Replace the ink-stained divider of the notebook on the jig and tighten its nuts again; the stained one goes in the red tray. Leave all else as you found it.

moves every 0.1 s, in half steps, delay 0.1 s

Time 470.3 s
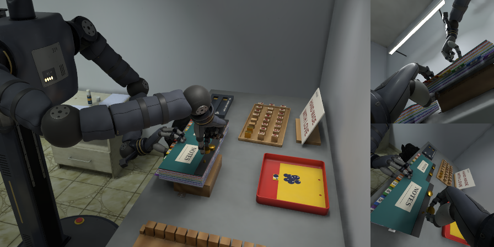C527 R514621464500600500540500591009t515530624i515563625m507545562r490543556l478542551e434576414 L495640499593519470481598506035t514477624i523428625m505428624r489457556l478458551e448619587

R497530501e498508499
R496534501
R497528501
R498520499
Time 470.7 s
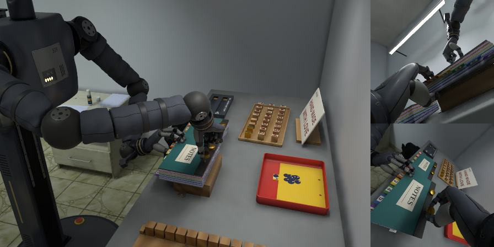C527 R513625465500600500540500591009t515530624i515563625m507545562r490543556l478542551e433577413 L495640499593519470481598506035t514477624i523428625m505428624r489457556l478458551e448619587

R500514500
R500508500
R500506500
hold
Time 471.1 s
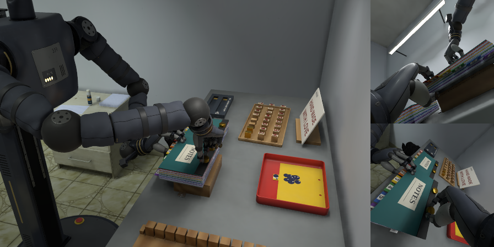C527 R513629465500600500540500591009t515530624i515563625m507545562r490543556l478542551e433579414 L495640499593519470481598506034t514477624i523428625m505428624r489457556l478458551e448619587

hold
hold
Rt501518494i503484495
Lt507449471
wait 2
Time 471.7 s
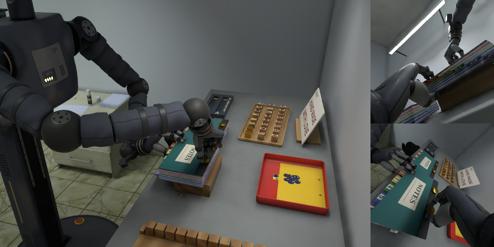C527 R513629465500600500540500591009t515530624i516563625m507545562r490543556l478542551e433579414 L495640499593519470481598506034t514477624i523428625m505428624r489457556l478458551e448619587

Li498524493
hold
hold
Lt507449472
hold
hold
hold
hold
hold
Li497524493
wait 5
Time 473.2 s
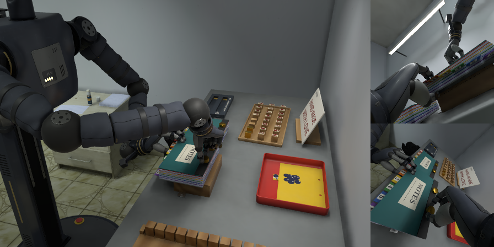C527 R513629465500600500540500591009t515531624i516564625m507545562r490543556l478542551e433579414 L495640499593519470482598506035t514477624i522427625m505428624r489457556l478458551e448619587

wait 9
R500502500500504500500
R502502501500512500500
R502502501500536500500
R502502501500560500500
R500502500500574500500
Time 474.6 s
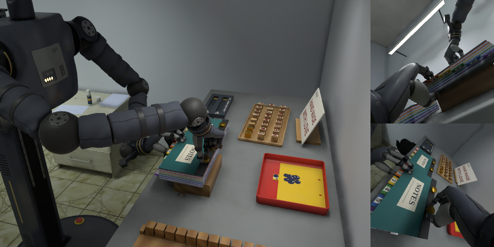C527 R513629465500600500552500586009t515531624i516564625m507545562r490543556l478542551e431579412 L495640499593519470482598506035t514477624i522427625m505428624r489457556l478458551e448619587

R502502501500580500500
R502502501500582500500
R504502499500584500500
R504502499500586500500t504517495
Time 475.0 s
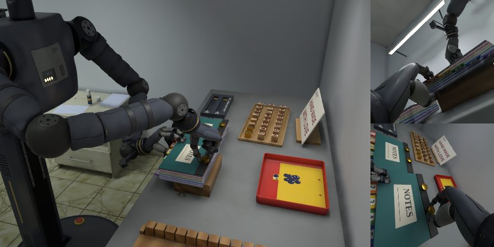C527 R513629465500600500593500537009t514531624i516564625m507545562r490543556l478542551e428578407 L495640499593519470482598506035t514477624i522427625m505428624r489457556l478458551e448619587

R503502499500594500500 Lm500522492
R503502499500602500500
R503502497500598500500
R503502499499584502500
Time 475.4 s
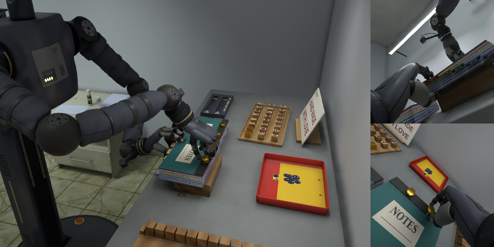C527 R514629465500600501595500469009t515531624i516564625m507545562r490543556l478542551e434581416 L495640499593519470482598506035t515477624i522427625m506428624r489457556l478458551e448619587

R503502499499566502500
R501502498497552501500
R501502498498532499500
hold
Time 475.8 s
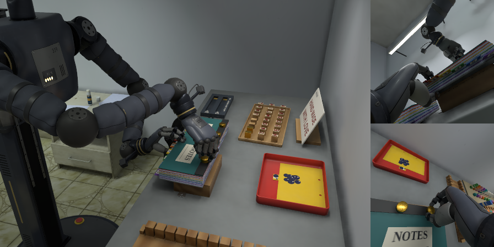C527 R514629465500600500573500432009t516530624i516564625m507545562r490543556l478542551e437582425 L495640499593519470482598506035t515477624i522427625m506428624r489457556l478458551e448619587

hold
hold
hold
hold
R501500498
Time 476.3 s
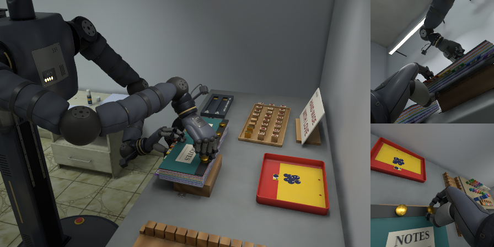C527 R514629465500600500570500428009t516530624i516563625m507545562r490543556l478542551e438582427 L495640500593519470482598506035t515477624i522427625m506428624r489457556l478458551e448619587

R501496498
R501494498
R500494500
R500494500
hold
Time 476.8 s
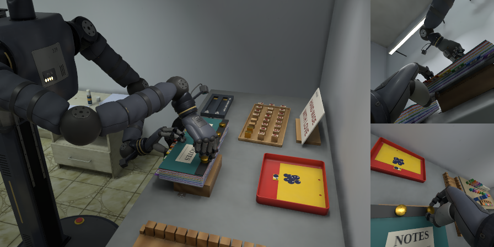C527 R514629465500600500570500428009t516530624i516564625m507545562r490543556l478542551e438582426 L495640500593519470482598506035t515477624i522427625m506428624r489457556l478458551e448619587

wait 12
R499502497
R499506497t502513496i501488496
Rt500504499i500496499
Rt500499500i500501500
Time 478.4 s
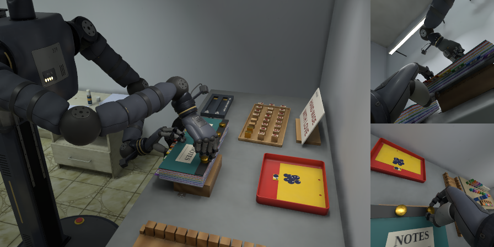C527 R514629465500600500570500429009t516531624i516563625m507545562r490543556l478542551e438582426 L495640500593519470482598506035t515477624i522427625m506428624r489457556l478458551e448619587

R499504497t499498500i500502500e501492496
R497504497499492502500t500497500i501504500e497494489
R499502497501452503500i500503500e482496457
R498500499502412501500
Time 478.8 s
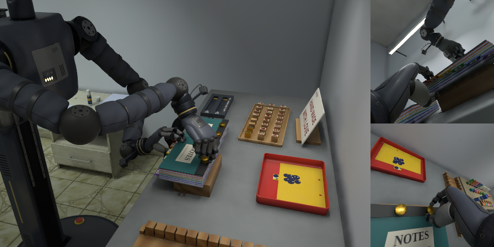C527 R514629464500600500571500430013t516527624i516566625m507545562r490543556l478542551e438581425 L495640500593519470482598506035t515477624i522427625m506428624r489457556l478458551e448619587

R499498497501394498500t500499500m500500501r500500501
R498500499500392500500l500500501e461486429
R499500502502400501500t499499500m500499505r500498504l501498503e474476448 Lm500522491
R501498503503408499500i499500500m500498507r500497506l500499503
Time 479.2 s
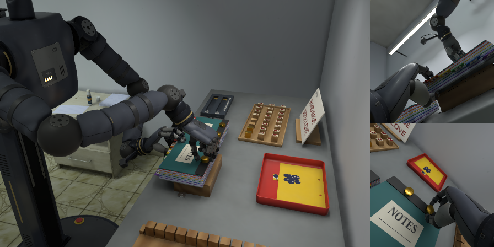C527 R514630464499600499600501502015t516526624i516568625m506545563r490543557l478542552e429578408 L495640499593519470482598506035t514477624i522427625m506428624r489457556l478458551e448619587

R502498501503414499500m500498508r500499504l501498505 Lm499522491
R503498499503418499500m500500506r500500502l500500503
R501498498503422499500m500500502r500500502l500500503
R500498500500420500500m500500502l500500502
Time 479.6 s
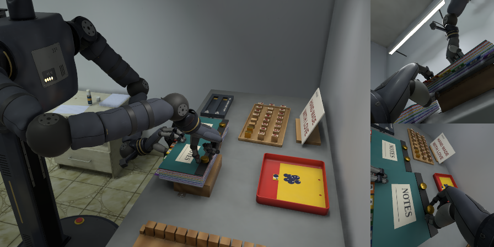C527 R514629464499600500580501560015t515525624i515568625m507543572r490541562l478540556e429578407 L495640500593519470482598506035t514477624i522427625m505428624r489457556l478458551e448619587

R502500501500416500500t500501500i500499500m500500502r500499504l501499503
R501500503501436498500t500505500i500495500
R499500502501468498500
R498498499500492500500t500505500i500495500
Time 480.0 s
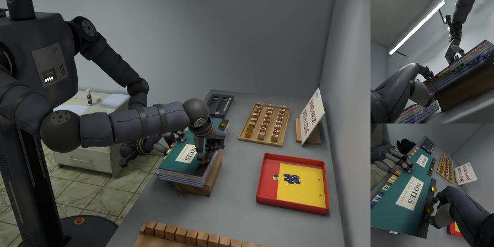C527 R514629464500600500541500591012t516528624i515566626m507543574r490540565l479539559e433579415 L495640500593519470482598506035t514477624i522427625m505428624r489457556l478458551e448619587

R498498499500502500500t500503499i501496499
R500500500500518500500t500509497i501490497m500500498r500500498l500500498e493492483
R500500500500538500500t501515495i502484494m500500497r500500497l501500497
R501500498500556500500t501517495i502484495m500500497
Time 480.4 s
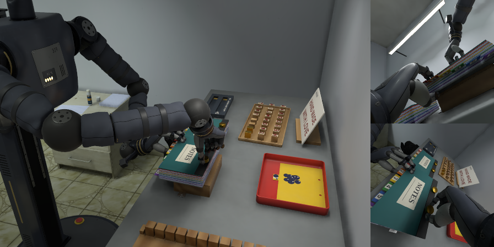C527 R514629464500600500544500590010t515529624i516564626m507543574r490540565l479539559e433578413 L495640500593519470482598506035t514477624i522427625m505428624r489457556l478458551e448619587

R501500498500570500500t503517495i503484495m500500497r500500497l501501497
R500498500500576500500t503517495m500500497r500500497e483494474
R500498500500578500500m500500497l501500498
R500500500500578500500m500500497r500501497l500500498
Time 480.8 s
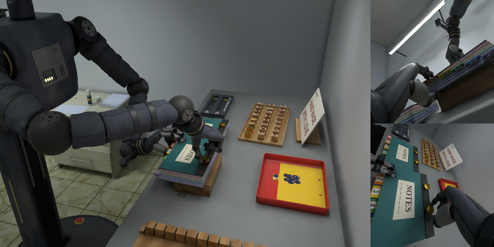C527 R514630464500600500585501553009t514530624i516564625m507544569r490540561l479540555e428576406 L495640499593519470482598506035t514477624i522427625m505428624r489457556l478458551e448619587

R500500500500582500500
R500500500500592500500m500500497r500501497l500500498
R500500500500600500500
R499498502500600500500t504517495m500500497r500501498l500501498
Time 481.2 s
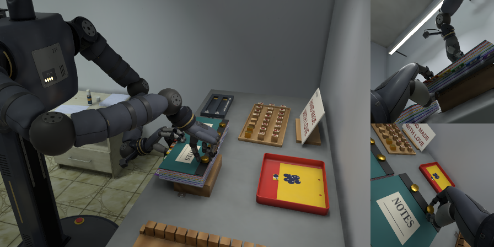C527 R514630464499600500600501501009t514530624i516564625m507544566r490541559l479540554e430577409 L495640499593519470482598506035t514477624i522427625m505428624r489457556l478458551e448619587

R502498501500592500500e537504568
R502498501500580500500
R500498500497560501500t502510497i501490497m500501500
R499500502499534502500t500502500i500498500m500500501l500499500
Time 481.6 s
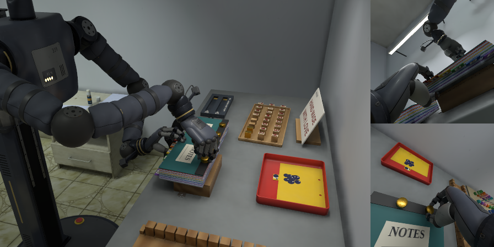C527 R514629464500600501576500435009t515529624i516563625m507544564r490542557l478541552e438580424 L495640499593519470482598506035t514477624i522427625m505428624r489457556l478458551e448619587

Rt500499500i500501500l500499501
R500500500500500500500t500498500i500503500
R500500500500480500500t500498500
R500500500499438502500
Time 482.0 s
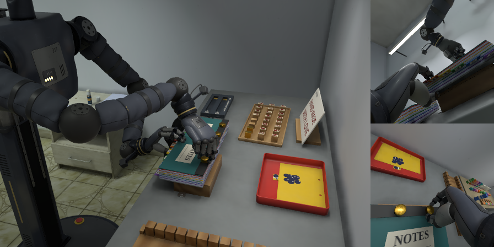C527 R514629464500600500570500428012t514527624i516566626m507544564r490542557l478540552e438580425 L495640499593519470482598506035t514477624i522427625m505428624r489457556l478458551e448619587

R499500497499404502500t500499500e466488422
R499500497500392500500t501499500i500501500m500500502r500499502l501500502
R499500497502394501500
R500500500502402501500m500500505l501499502e476476455
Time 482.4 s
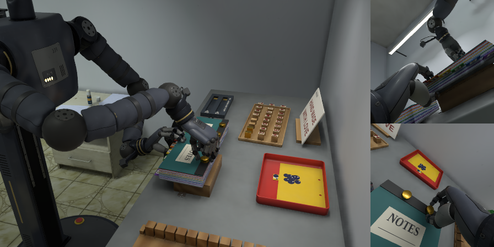C527 R514629464499600499598501480014t514526624i516567625m507544565r490542557l478540553e432578412 L495640499593519470482598506035t514477624i522427625m505428624r489457556l478458551e448619587

R500498500503412499500i499501500m500500506r500500502l501499503
R500498500503418499500m499500506r500501504l501499503
R501500498503422499500m499500502r500500504l500500502
R503500499503424499500m500500502r500500504l500500502
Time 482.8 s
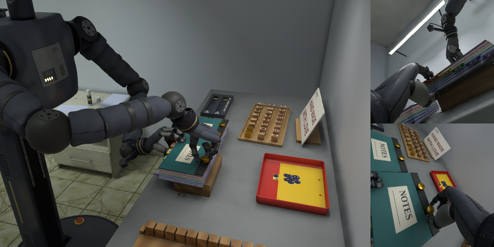C527 R514629464499600499586501552015t515526624i515568625m506543572r490541561l479538557e429575406 L495640500593519470482598506035t514477624i522427625m505428624r489457556l478458551e448619587

R502500501500420500500m500500502
R500500500500418500500t500502500i500497500r500499503l500500503
R499500502501442498500t500505500i500495500
R499500502501474498500i500495500
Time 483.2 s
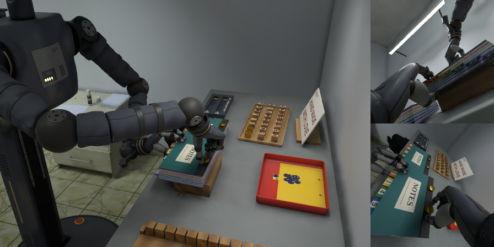C527 R514629464500600500545500590014t515527624i515568626m506543574r490540565l479538559e433578414 L495640500593519470482598506035t514477624i522427625m505428624r489457556l478458551e448619587

R500500500500496500500t501500500
R501500498500504500500t501505498i501494498r500500499l500501499
R501500498500522500500t501512496i502488496m500500497r500500497l501500497e491492481
R500500500500542500500t501518495i502484495
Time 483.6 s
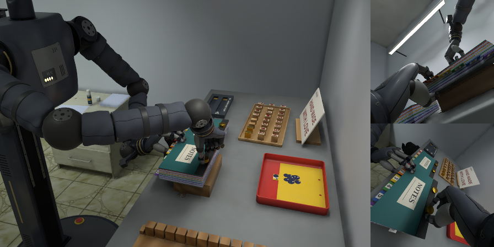C527 R514629464500600500542500591011t515528624i515565625m506543574r490540566l478539559e433577413 L495640500593519470482598506035t514477624i522427625m505428624r489457556l478458551e448619587

R498500499498560499500i502485495m500500497r500500497l501501497
R498500499500574500500i502485495m500500497r500500497l501501497e477502468
R500498500500580500500m500500497e483514482
R500500500500580500500t503516495i502484495m500500497r500500497l500500498
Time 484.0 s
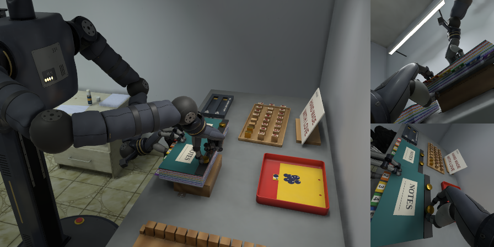C527 R514630464500600499574500567009t514530624i515564625m506543570r491540562l479540556e429576407 L495640500593519470482598506035t514477624i522427625m505428624r489457556l478458551e448619587

R501500498500582500500
R501498498500590500500t504516495m500500497r499500497l500500498
R500500500500598500500
R502500501500600500500
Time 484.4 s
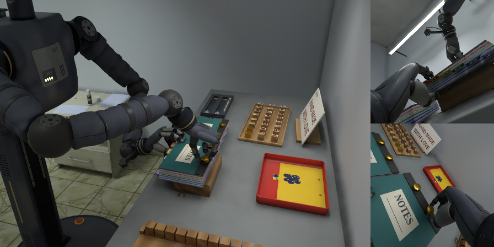C527 R514629464499600500600501503009t514530624i515564625m506544566r490540559l479540553e430579410 L495640499593519470482598506035t514477624i522427625m505428624r489457556l478458551e448619587

R502498501500596500500m500501497r500501499l500501498e535508563
R500498500500586500500
R500498500498574499500
R500500500498550499500m500501499r500501499l500501499
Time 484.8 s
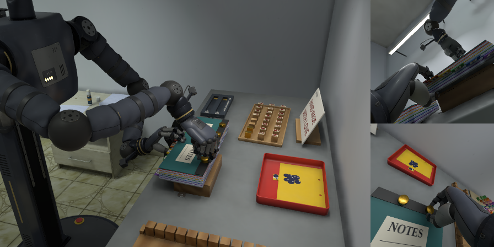C527 R514629464500600501580500440009t514530624i515564625m507544563r490541557l478541551e437582423 L495640499593519470482598506035t514477624i522427625m505428624r489457556l478458551e448619587

Lm500523491
R500498500499504502500
Rr500502499
Li499524493
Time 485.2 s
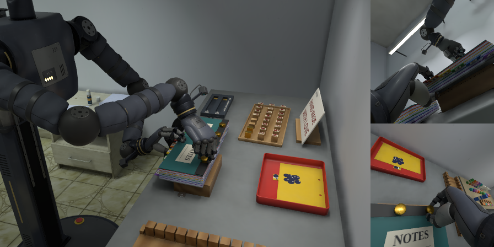C527 R514629464500600500570500428010t514530624i515564625m507545563r490541556l478541551e438582426 L495640499593519470482598506035t514477624i522427625m506428624r489457556l478458551e448619587

hold
Rt503512497i502488497
Rt501504499i501496499
R501500498500502500500t500499500i500501500r500499500
R501500498500500500500t500498500i500502500
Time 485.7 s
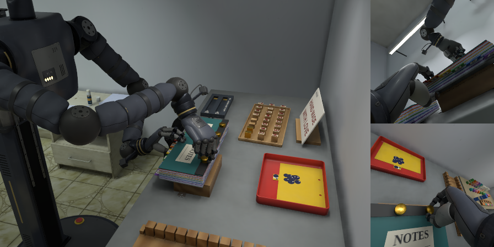C527 R514629464500600500570500428011t514529624i515565625m507545563r490543556l478541551e438582426 L495640500593519470482598506035t515477624i523427625m506428624r489457556l478458551e448619587

R500500500500490500500t500498500i500502500
R500500500500452500500e485492455
R501500498502414501500
R499500497502394501500
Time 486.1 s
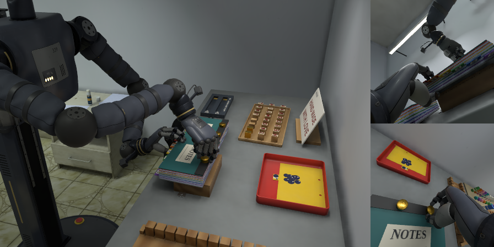C527 R514629465499600500585500447014t514527624i515567625m507545563r490542556l478541551e436581422 L495640500593519470482598506035t515477624i523427625m506428624r489457556l478458551e448619587

R498500499502392501500e459486429
R498500499501400498500e472476447
R500500500501408498500m500500501r500500501l500500501
R501500498502414501500t501499500i500501500m500499505r500500503l500499503
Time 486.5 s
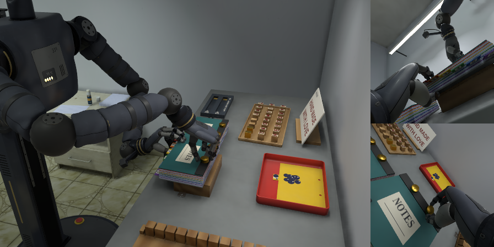C527 R514629464500600499598501519014t514527624i515567625m507545563r490542556l478541551e429578408 L495640500593519470482598506035t515477624i523427625m506428624r489457556l478458551e448619587

R501500498502420501500m500499506r500499504
R501500498503422499500m500500506r500497504l501498505
R500502500500420500500r500499505l500500503
R500500500500416500500i500499500m500499506l501498505
